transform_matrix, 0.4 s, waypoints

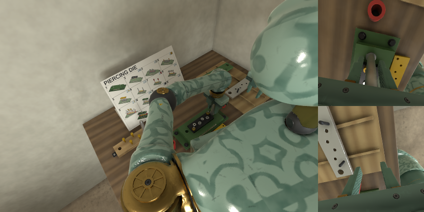R 387 -352 95, 0 0 -100, -97 -26 0, 42. L 400 -137 65, 0 0 -100, -97 -25 0, 32. Base. Camera -12 215 779, 60 -12 -79, -33 -94 -12
right matrix: 0.261 -0.965 0.002 0.387 -0.965 -0.261 0.003 -0.352 -0.002 -0.003 -1.000 0.095; gripper: 0.042
left matrix: 0.255 -0.967 -0.002 0.400 -0.967 -0.255 -0.002 -0.137 0.002 0.002 -1.000 0.065; gripper: 0.032
base: 0.000 0.000 0.000

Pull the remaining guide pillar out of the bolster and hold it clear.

right matrix: 0.261 -0.965 0.003 0.386 -0.965 -0.261 0.003 -0.352 -0.002 -0.004 -1.000 0.095
left matrix: 0.255 -0.967 -0.001 0.400 -0.967 -0.255 -0.002 -0.137 0.002 0.002 -1.000 0.068; gripper: 0.000
